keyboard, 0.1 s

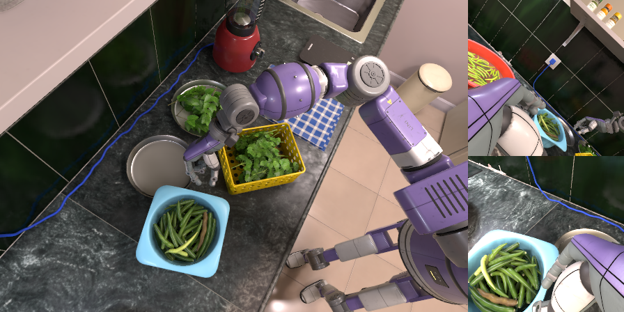R 24 668 226, 23 81 -55, -93 34 11, 10, tips 15 29 124, 15 64 125, 6 44 74, -10 40 66. L 292 526 -189, -9 24 97, 99 -3 10, 96, tips 15 12 123, 21 -106 124, 4 -106 125, -13 -107 122. Camera 824, 13 90 41, 99 -15 0

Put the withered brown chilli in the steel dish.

R> x1 thumb 0 2 0
